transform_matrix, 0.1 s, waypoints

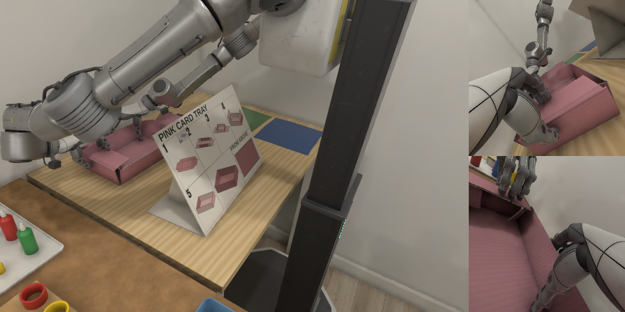R 640 101 31, 17 21 -96, 59 76 27, 104, tips 9 -10 133, 24 114 134, 6 113 135, -11 113 132. L 566 275 68, 0 -50 -87, -1 87 -50, 55, tips 13 -15 134, 25 -86 136, 6 -86 135, -11 -87 131. Base. Camera -196 785 630, 40 -74 -54, -86 -51 7
right matrix: -0.787 0.594 0.170 0.640 0.617 0.759 0.208 0.101 -0.006 0.268 -0.963 0.031; gripper: 0.104; thumb: 0.009 -0.010 0.133; index: 0.024 0.114 0.134; middle: 0.006 0.113 0.135; ring: -0.011 0.113 0.132
left matrix: -1.000 -0.014 0.004 0.566 -0.014 0.865 -0.501 0.275 0.003 -0.501 -0.865 0.068; gripper: 0.055; thumb: 0.013 -0.015 0.134; index: 0.025 -0.086 0.136; middle: 0.006 -0.086 0.135; ring: -0.011 -0.087 0.131
base: 0.000 0.000 0.000

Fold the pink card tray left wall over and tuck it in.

right matrix: -0.862 0.486 0.144 0.632 0.507 0.830 0.235 0.104 -0.005 0.275 -0.961 0.028; gripper: 0.103; thumb: 0.009 -0.012 0.132; index: 0.025 0.112 0.135; middle: 0.007 0.112 0.135; ring: -0.011 0.112 0.132
left matrix: -1.000 -0.014 0.004 0.566 -0.014 0.867 -0.498 0.275 0.004 -0.498 -0.867 0.067; gripper: 0.052; thumb: 0.013 -0.017 0.134; middle: 0.007 -0.084 0.135
